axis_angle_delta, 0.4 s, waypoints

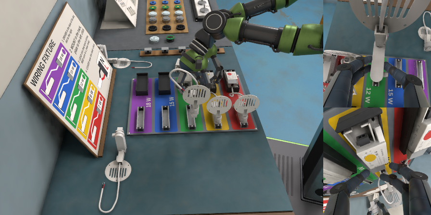R 456 105 60, -26 57 -78, -97 -14 22, 31, tips 0 -25 145, 12 35 147, -12 12 142. L 468 296 133, -16 47 -87, 95 32 0, 19, tips 0 20 144, 12 -17 146, -12 -16 146. Base. Camera 331 999 764, 24 -68 -69, -95 -31 -3

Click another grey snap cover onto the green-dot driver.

right position: 9.0 -12.1 4.5; rotation: -0.29 0.05 -0.95 0.6; gripper: 5.7; thumb: 0.0 -1.4 0.1; index: 0.0 0.2 0.0; middle: 0.0 2.4 0.5
left position: 0.0 0.0 0.0; rotation: 0.98 -0.18 0.08 0.1; gripper: 0.5; thumb: 0.0 -2.7 -1.3; index: 0.0 2.4 -1.1; middle: 0.0 2.3 -1.1
base: 0.0 0.0 0.0
